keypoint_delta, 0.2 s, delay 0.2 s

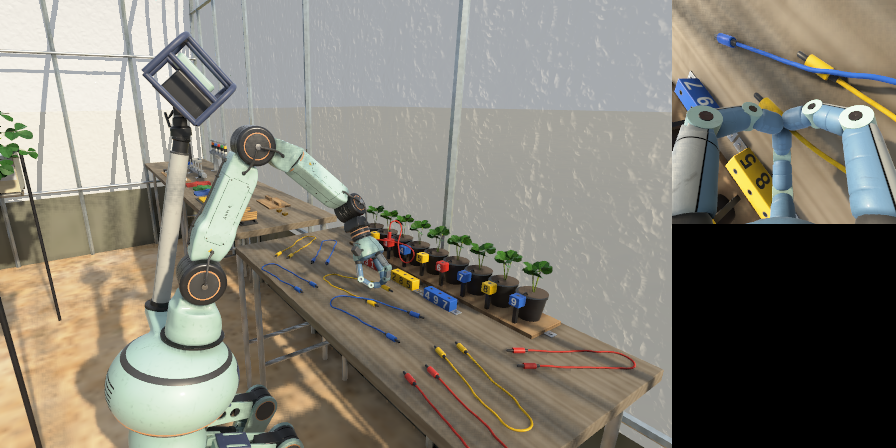R 131 522 1068, 36 82 -44, -53 57 63, 3, tips 0 -9 129, 8 2 133, -9 3 132. Base. Camera 561, 0 30 96, 100 1 0

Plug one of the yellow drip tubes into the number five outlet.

R506492499491508508496502504t500504499i487495490m513495491 B500500500
